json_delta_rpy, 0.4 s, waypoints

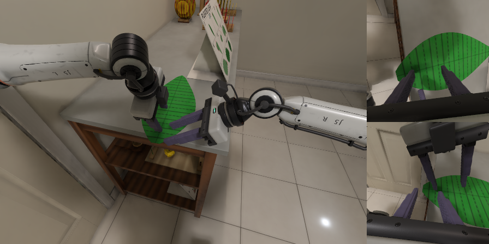R 448 99 42, 2 82 -57, 100 -2 0, 53. L 508 149 43, 39 -1 -92, 92 -1 39, 72. Base. Head 10 46. Camera 149 14 405, 69 12 -72, 17 -99 0

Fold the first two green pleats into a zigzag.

{"right": {"position": {"x": 3.6, "y": 19.1, "z": -14.6}, "rotation": {"roll": 0.1, "pitch": -0.4, "yaw": 0.0}}, "left": {"position": {"x": -34.2, "y": 3.6, "z": 0.3}, "rotation": {"roll": 0.3, "pitch": -2.1, "yaw": -0.4}}}
